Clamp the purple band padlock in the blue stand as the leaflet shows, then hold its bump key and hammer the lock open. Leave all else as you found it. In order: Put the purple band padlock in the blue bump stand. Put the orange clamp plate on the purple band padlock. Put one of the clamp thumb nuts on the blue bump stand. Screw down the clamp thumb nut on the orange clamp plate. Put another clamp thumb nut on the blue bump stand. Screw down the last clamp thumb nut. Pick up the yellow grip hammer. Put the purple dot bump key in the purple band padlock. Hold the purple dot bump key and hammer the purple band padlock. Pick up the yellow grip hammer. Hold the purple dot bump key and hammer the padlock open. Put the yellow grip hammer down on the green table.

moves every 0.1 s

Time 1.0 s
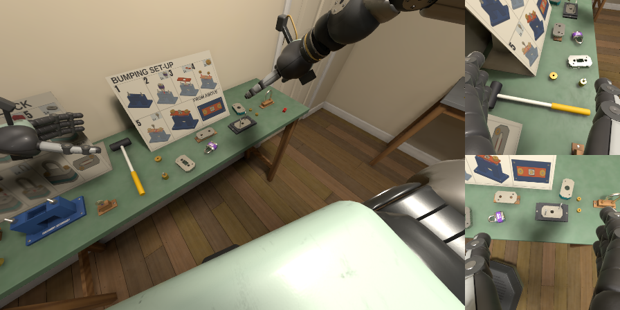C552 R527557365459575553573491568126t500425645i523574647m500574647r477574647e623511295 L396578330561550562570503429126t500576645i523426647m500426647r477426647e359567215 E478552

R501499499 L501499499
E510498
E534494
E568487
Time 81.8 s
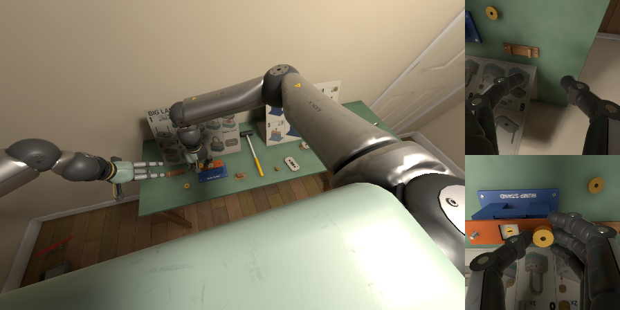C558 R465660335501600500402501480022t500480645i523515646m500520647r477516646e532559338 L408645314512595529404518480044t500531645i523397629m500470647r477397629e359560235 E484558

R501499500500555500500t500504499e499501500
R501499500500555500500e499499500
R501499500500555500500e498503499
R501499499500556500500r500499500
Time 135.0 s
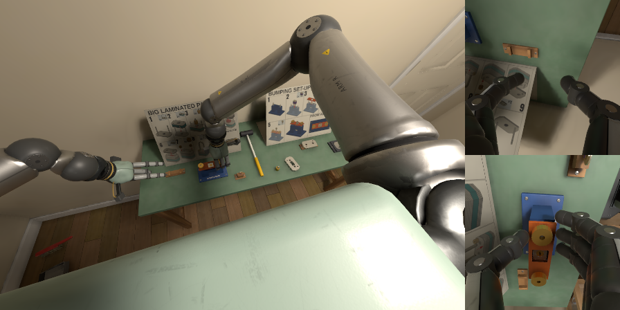C558 R487659341501600500547500412032t500474645i523524647m500524647r477524647e544538340 L408645314512595529404518480044t500531645i523397629m500470647r477397629e359560235 E484558

R502499500500446501500e499504500
R501500499500446501500e500501500
R502499499500446501500e500500500
R501499499500446500500e498500500
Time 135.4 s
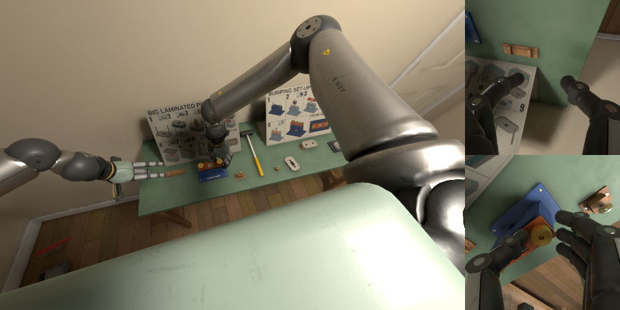C558 R487659341500600500597499474032t500474645i523524647m500524647r477524647e544539340 L408645314512595529404518480044t500531645i523397629m500470647r477397629e359560235 E484558

R501499500500446500500e498502500
R501500499500446501500e500500500
R501500499500446501500e500501500
R501499500500445501500e499503500
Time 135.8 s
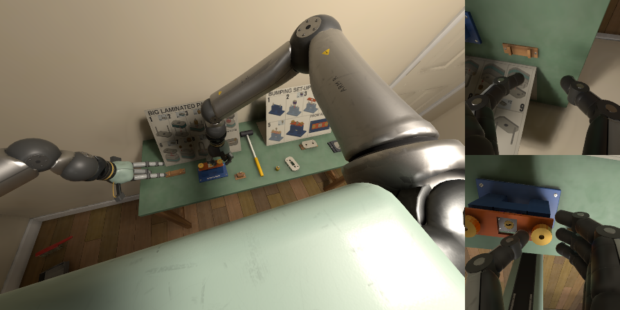C558 R487659342501600500585500553032t500474645i523524647m500524647r477524647e544538340 L408645314512595529404518480044t500531645i523397629m500470647r477397629e359560235 E484558

R501499499500446500500e498501500
R502499499500447500500
R501499499500450501500
R501499499500469501500
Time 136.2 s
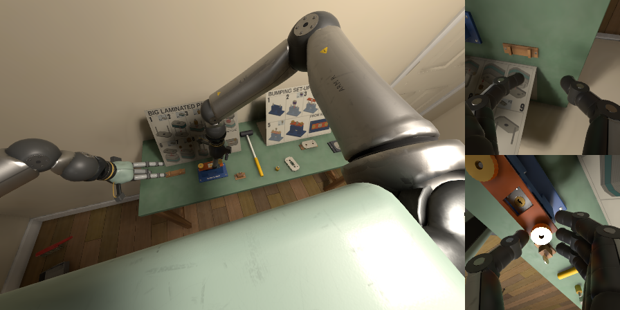C558 R486659342501600500522500598032t500474645i523524647m500524647r477524647e542536340 L408645314512595529404518480044t500531645i523397629m500470647r477397629e359560235 E484558

R502499499500489500500
hold
hold
hold
hold
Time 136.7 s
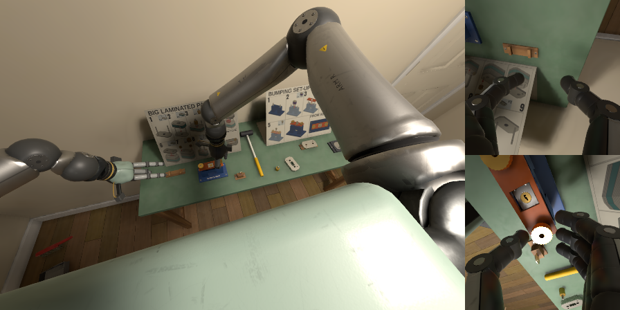C558 R487659342501600500512500599032t500474645i523524647m500524647r477524647e541535340 L408645314512595529404518480044t500531645i523397629m500470647r477397629e359560235 E484558

Rt500505500i500496500m500496500r500496500
Rt500506500i500494500m500494500r500495500
Rt500506500r500495500
Rt500504498i500498499m500498499r500498499
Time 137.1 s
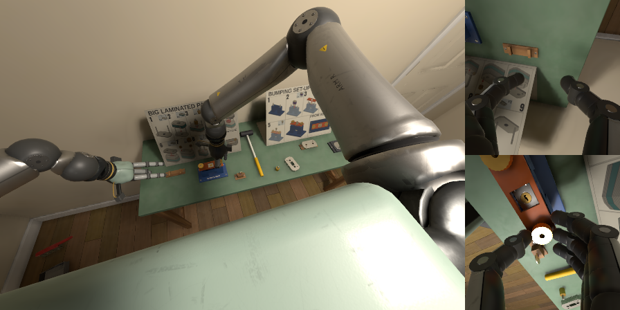C558 R487659342501600500512500599022t500479645i523518647m500519647r477519647e541535340 L408645314512595529404518480044t500531645i523397629m500470647r477397629e359560235 E484558

Rt500507498i500497499m500497499r500497499
Rt500502500i500499500m500498500r500498500
R501499500500512500500t500503499r500499500
R501499500501534500500t500506498i500498500m500497499r500499500
R502500500501550500500i500498499
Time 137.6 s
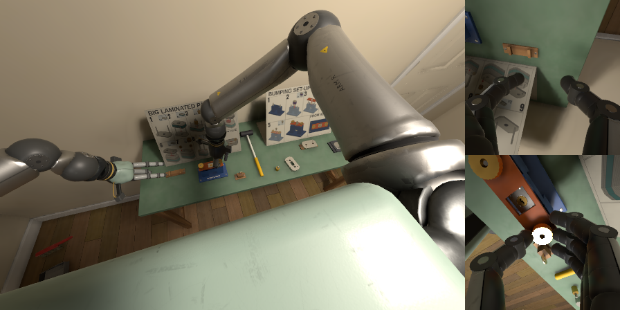C558 R487659342501600500535500594021t500480645i523517647m500519647r477518646e543537340 L408645314512595529404518480044t500531645i523397629m500470647r477397629e359560235 E484558

R502500500500555500500t500505498
R502500500500555500500t500504499m500498499
R502499500500555500500i500501500
R502499500500555500500e506513501 Le500501501
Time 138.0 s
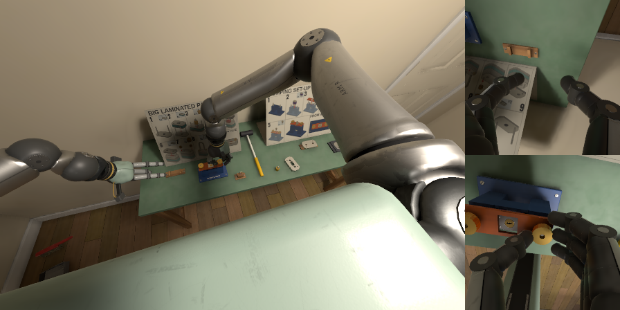C558 R487659341500600500593500537021t500480645i523515646m500519646r477517646e548545342 L408645314512595529404518480044t500531645i523397629m500470647r477397629e359560235 E484558

R502500500500555499500
R502500500500555499500
R502499500500555500500
R503500500501556500500
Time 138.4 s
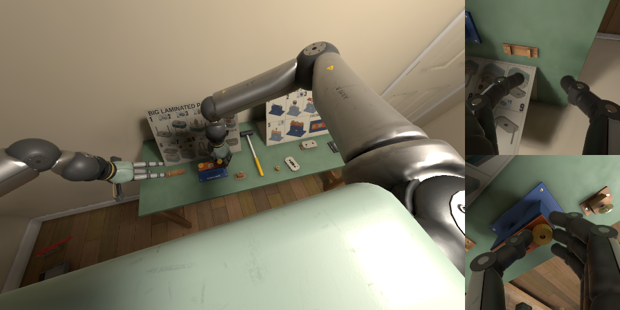C558 R486659341500600500590500457021t500480645i523516646m500519646r477517646e551551342 L408645314512595529404518480044t500531645i523397629m500470647r477397629e359560235 E484558

R503500500500555499500
R502499499500555499500
R502500499500555500500e503512499
R502500499500555500500
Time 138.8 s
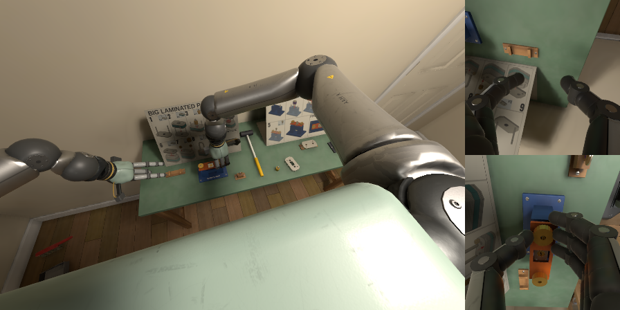C558 R487660341500600500528500404021t500481645i523516646m500519646r477517646e553557341 L408645314512595529404518480044t500531645i523397629m500470647r477397629e359560235 E484558

R502499499500554500500m500497499e498502500
R501499499500555500500m500496499
R501499499500555500500t500503499e498502500
R501499499500555500500e498499500
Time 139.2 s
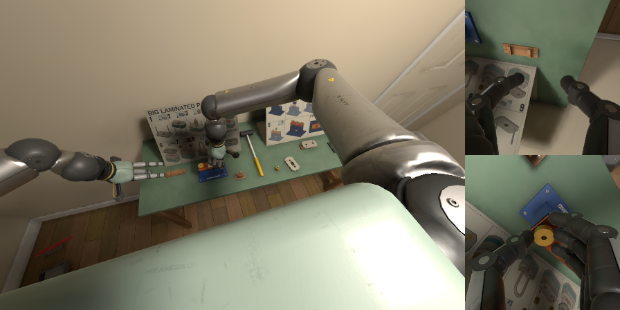C558 R487659341501600500449500414021t500481645i523516646m500520647r477517646e554558341 L408645314512595529404518480044t500531645i523397629m500470647r477397629e359560235 E484558

R500499500500556500500t500502499
R500499500500556500500e498500500
R501499500500554500500
R501499500500556500500e498499500
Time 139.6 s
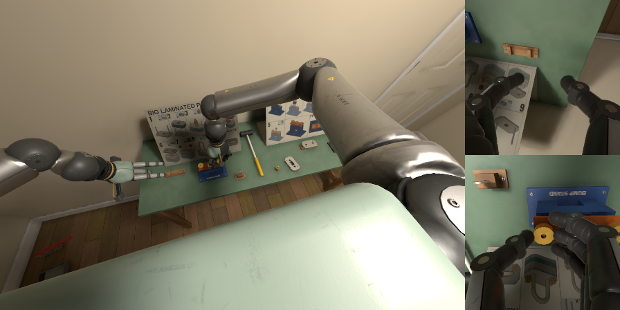C558 R486659342501600500402501480022t500481645i523516646m500520647r477517646e554559341 L408645314512595529404518480044t500531645i523397629m500470647r477397629e359560235 E484558

R502500500500556500500t500504499i500499500m500495499e499499500
R501500499500556500500r500499500e498499500
R501500498500555500500t500505499e498500500
R501499499500555500500
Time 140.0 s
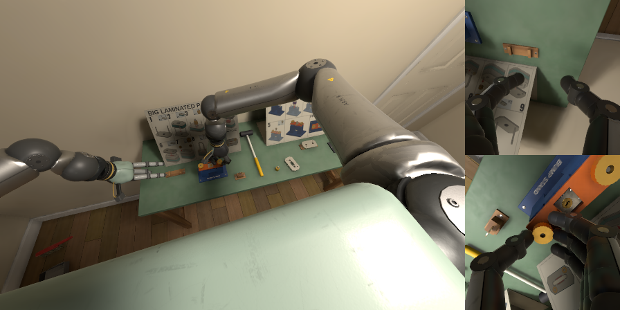C558 R486660342501600500420501560020t500481645i523516646m500519647r477517646e553558341 L408645314512595529404518480044t500531645i523397629m500470647r477397629e358560235 E484558

R501499499500555500500t500504499
R501499499500544500500t500503499m500497499e501508499
R501499500500521500500i500501500m500498499r500501500
Rt500502499
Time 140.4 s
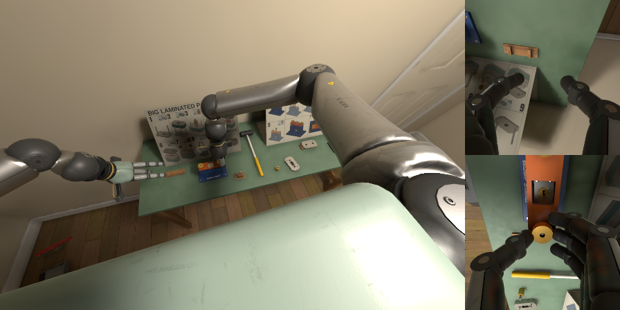C558 R487659341501600500467501594021t500480645i523515646m500519647r477516646e554561341 L408645314512595529404518480044t500531645i523397629m500470647r477397629e358560235 E484558

hold
Rm500498500
R501499500501497500500t500502499m500499500
R501499500501491500500t500501500m500501500
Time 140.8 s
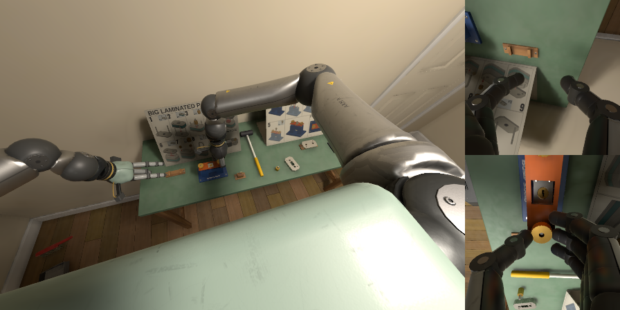C558 R487659342501600500464500593021t500479645i523516646m500519647r477517646e554561341 L408645314512595529404518480044t500531645i523397629m500470647r477397629e359560235 E484558

R500499499500478500500t500499500
R500499499500461500500i500501500r500501500
R501500499500449500500t500499500i500502500m500502500r500502500
R502500499500446500500t500499500i500502500m500502500r500502500e497487501
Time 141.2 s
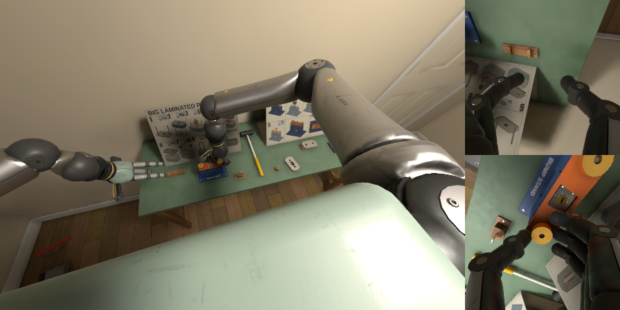C558 R486659342501600501417501556025t500478645i523517646m500520646r477518646e553559341 L408645314512595529404518480044t500531645i523397629m500470647r477397629e359560235 E484558

R502499499499445501500t500496500i500505500m500505500r500505500
R502499499499445500500i500505500m500503500e493485501
R501500499500445500500r500504500
R501499499500445501500t500499499i500503500
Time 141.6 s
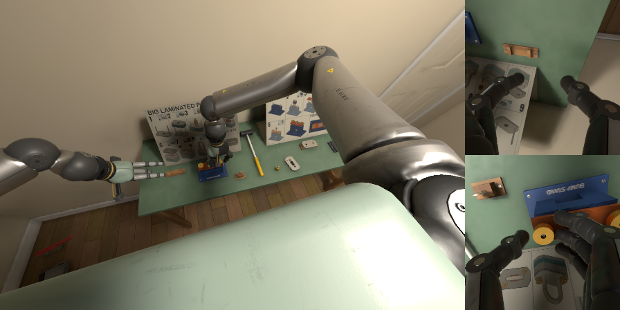C558 R486659342501600500403501477031t500474645i523522646m500524647r477523646e551552342 L408645314512595529404518480044t500531645i523397629m500470647r477397629e359560235 E484558

R501499499500446501500e493486501
R502499498500445500500i500501501
R502499499500457500500
R501499499500480500500
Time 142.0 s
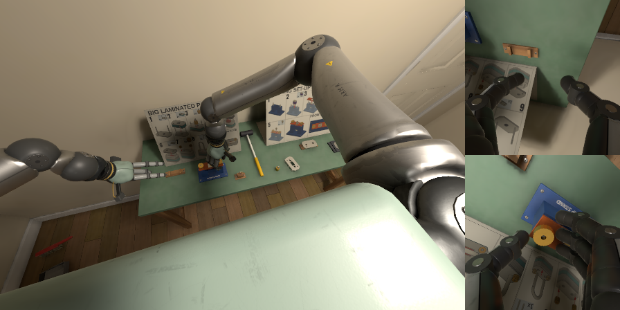C558 R487659342501600500439501421031t500474645i523524647m500524647r477524646e549547342 L408645314512595529404518480044t500531645i523397629m500470647r477397629e359560235 E484558

hold
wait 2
Rt500503500i500496500m500497500r500497500
Rt500504500i500495500m500495500r500496500
Ri500495500r500496500
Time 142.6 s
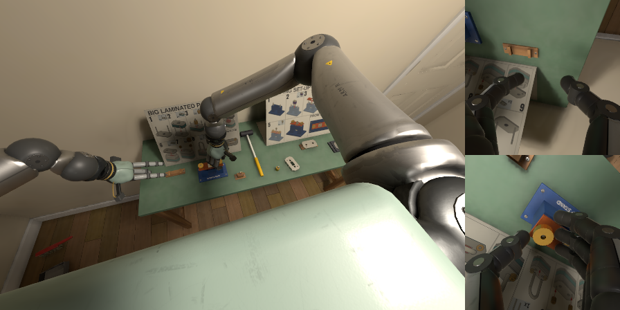C558 R486659341501600500440501420027t500476645i523521647m500521647r477522646e548546342 L408645314512595529404518480044t500531645i523397629m500470647r477397629e359560235 E484558

Rt500504500i500496500m500495500r500496500
Rt500504500m500501500r500496500
Rt500501500m500499500r500500499
Rt500505498i500497498m500496498r500499499
Rt500506497m500494498r500499499
R501500499500510500500t500505498i500497499r500498500
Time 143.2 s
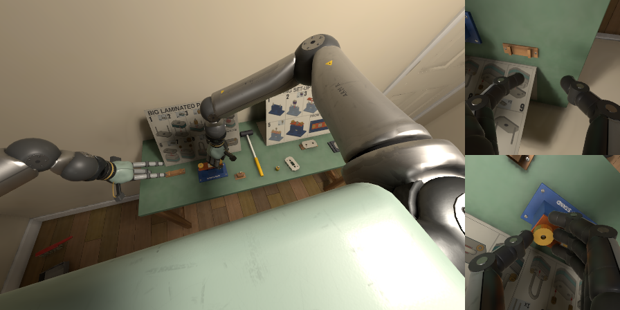C558 R487659341501600500440501420022t500480644i523515645m500520646r477518645e548546341 L408645314512595529404518480044t500531645i523397629m500470647r477397629e359560235 E484558

R501499499500530500500e502507501
R501499500500543500500t500505499m500494499r500498500
R501499500500547500500i500499500
R501499500501548500500t500506499i500499500e504512500
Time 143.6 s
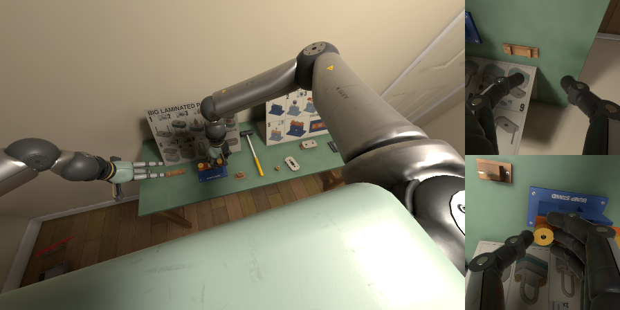C558 R486659341501600500407501464021t500481644i523514645m500520647r477515645e551551342 L408645314512595529404518480044t500531645i523397629m500470647r477397629e359560235 E484558

R501499500501549500500t500506498m500493498r500499500
R501499500500548500500t500507498i500498500m500492498r500499500
R501500500500548500500t500508498m500491498r500498500e504512499
R501499499500547500500i500498500
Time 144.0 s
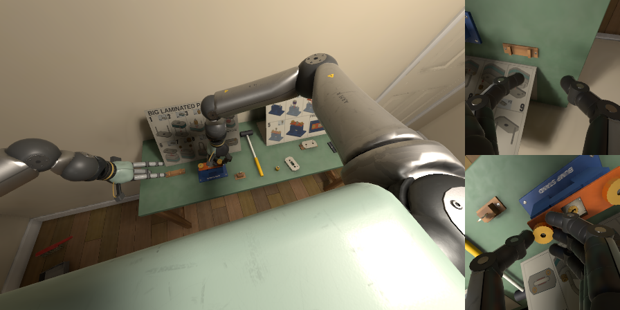C558 R487660342501600500406501535020t500481644i523512645m500519647r477514645e553556341 L408645314512595529404518480044t500531645i523397629m500470647r477397629e359560235 E484558

R501499499500548500500r500498500
R501500499500548500500t500507498m500493498r500499500e502511499
R501499499500548500500t500505498i500501500m500494498r500501500
R500499500500537500500t500503499m500495499
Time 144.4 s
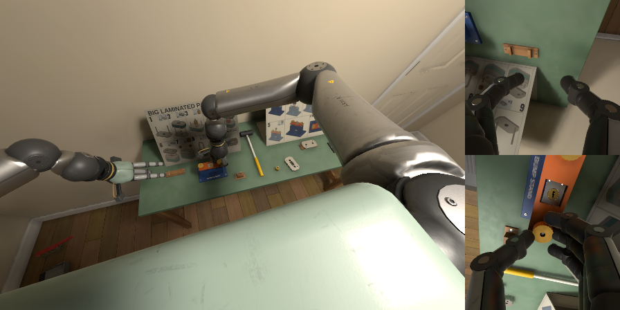C558 R487659342500600500452500588019t500481645i523511645m500519647r477513645e555561341 L408645314512595529404518480044t500531645i523397629m500470647r477397629e358560235 E484558

R500500500500518500500t500502499i500502501m500496499r500502501
R500499500501504500500i500502501r500502501
hold
Rt500504499
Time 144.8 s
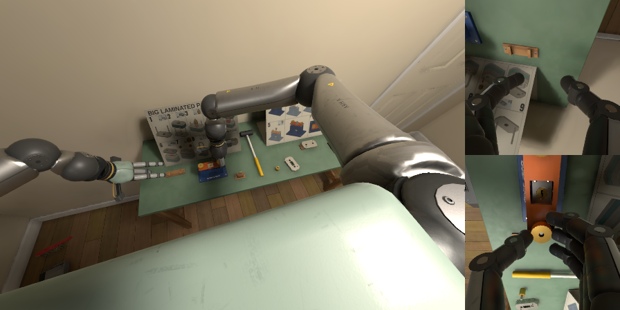C558 R487659342501600500468500595021t500479645i523513646m500518647r477515646e555562341 L408645314512595529404518480044t500531645i523397629m500470647r477397629e358560235 E484558

R501500499500497500500t500502500m500498500
R501500499500491500500t500501500i500499500m500501500r500499500
R501499499500479500500t500499500i500501500r500501500
R501499499500465500500m500501500e497491501
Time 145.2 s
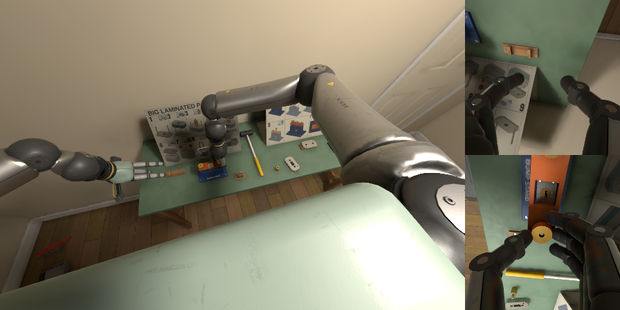C558 R487659342501600500454500589022t500479645i523513646m500519647r477515646e554561341 L408645314512595529404518480044t500531645i523397629m500470647r477397629e359560235 E484558

R501499499500456500500t500499500i500502500m500501500r500502500
R501499499500454500500t500498500i500502500m500502500r500502500e496489501
R501500499500454500500t500495500i500505500m500505500r500505500
R501500499500454501500i500508500m500505499r500507500e496488501
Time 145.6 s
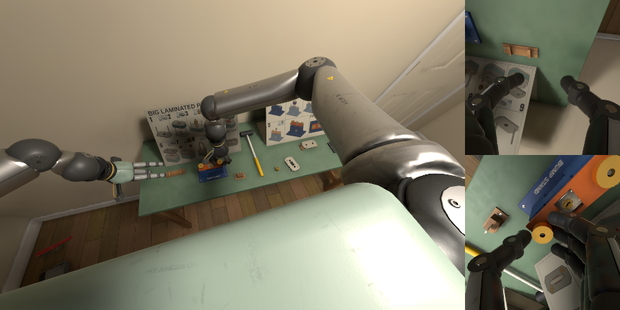C558 R486660342501600500409501540027t500476645i523516646m500522647r477518646e553557341 L408645314512595529404518480044t500531645i523397629m500470647r477397629e359560235 E484558

R502499499500464500500t500498499i500508500m500503499
R502498499500482500500
R501499499
hold
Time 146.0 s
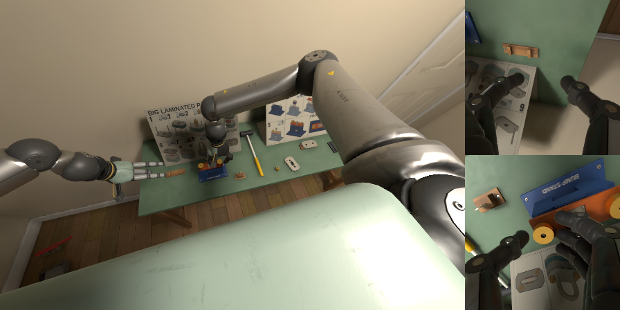C558 R487659341501600500400501508032t500475644i523524646m500524646r477523646e552554342 L408645314512595529404518480044t500531645i523397629m500470647r477397629e359560235 E484558

hold
Rt500502500i500497500m500497500r500497500
Rt500504500i500496500m500496500r500496500
Ri500496500m500496500r500496500
Rt500503500i500496500m500496500r500496500
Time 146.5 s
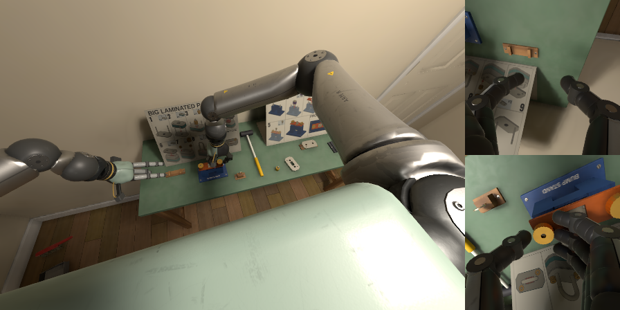C558 R487659341501600500400501509025t500478644i523520646m500521646r477520646e552554342 L408645314512595529404518480044t500531645i523397629m500470647r477397629e359560235 E484558

Rt500503500i500496500m500496500r500497500
Rt500503500m500501500
Ri500499500m500498500
Rt500507498i500498499m500495499r500497499
hold
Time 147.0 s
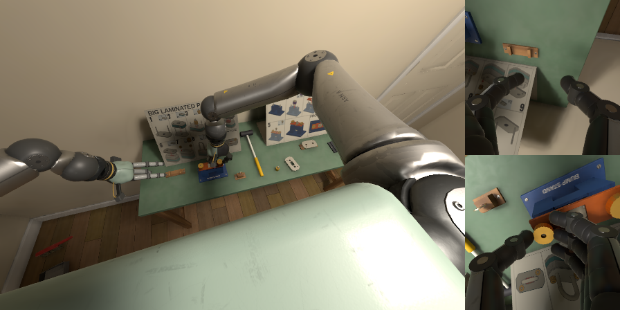C558 R487659341501600500400501509021t500481644i523516646m500520647r477516646e552554342 L408645314512595529404518480044t500531645i523397629m500470647r477397629e359560235 E484558

Rt500507498i500497499m500493498r500496499
R501499500500511500500
R501499500500532500500
R501499500500546500500e503512499
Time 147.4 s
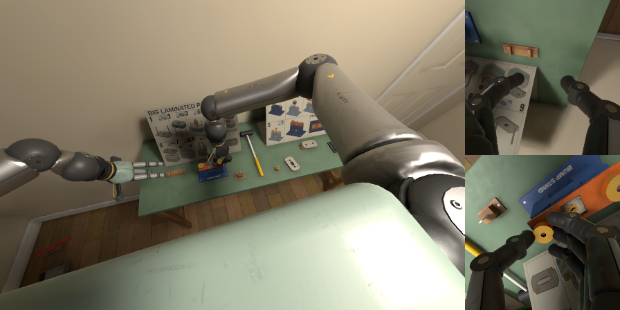C558 R487659342501600500408501539020t500482644i523514645m500520647r477513645e553556342 L408645314512595529404518480044t500531645i523397629m500470647r477397629e359560235 E484558

R501499499500550500500
R501499499500551500500e502511499
R500500499500551500500i500499500
R499499498500539500500
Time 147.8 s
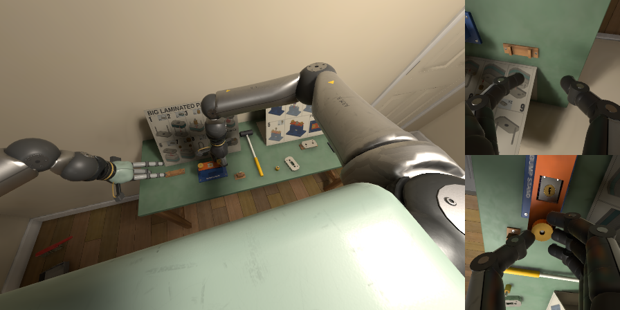C558 R487659342501600500459501591018t500482644i523514645m500518646r477513645e554561341 L408645314511595529404518480044t500531645i523397629m500470647r477397629e358560235 E484558

R498499498500519501500t500506498m500496499
hold
Rt500505498
hold
Rt500502499m500498499
Rt500501500m500500501
Rt500499500i500501500m500501500r500501500
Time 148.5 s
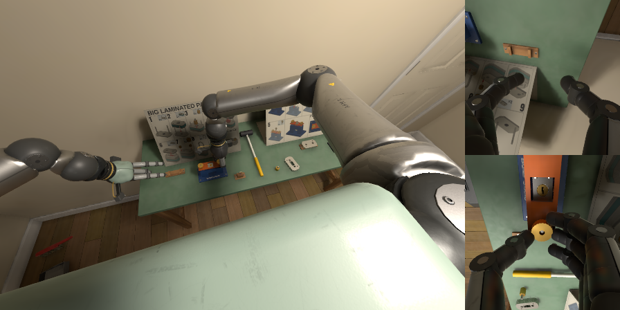C558 R487659342501600500468501595020t500481644i523513645m500518647r477513645e555562341 L408645314511595529404518480044t500531645i523397629m500470647r477397629e358560235 E484558

Rm500501500
R498499499i500502500m500501500r500502500
Rt500500499i500502500m500502500r500502500
Rt500496499i500506500m500505499r500506500
